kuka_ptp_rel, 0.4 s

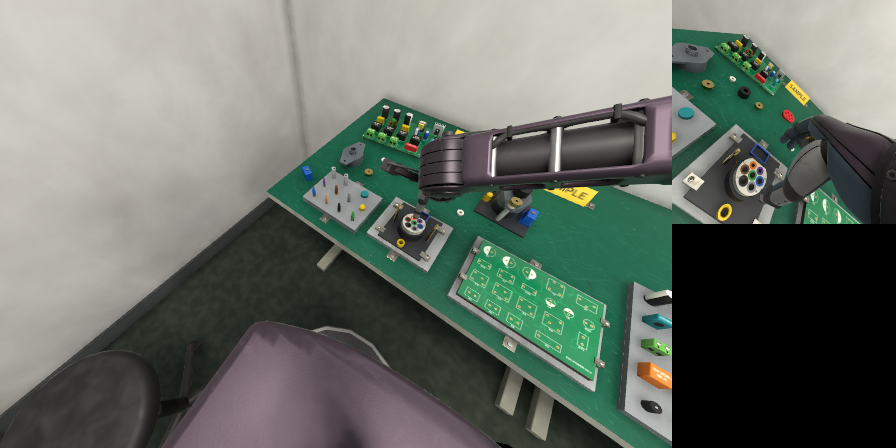R joints 118 12 -120 118 68 -71 118, 460 21 881, 0 0 -100, 99 -13 0, 61, tips 13 3 105, 20 76 105, 5 76 105, -8 34 55, -18 33 50. Torso joints 547. Base. Camera 111 34 1255, 47 28 -84, 51 -86 0

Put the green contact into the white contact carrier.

GRIP(61.0)
SET_base({forward 0.0, left 0.0, turn_left 4.56})
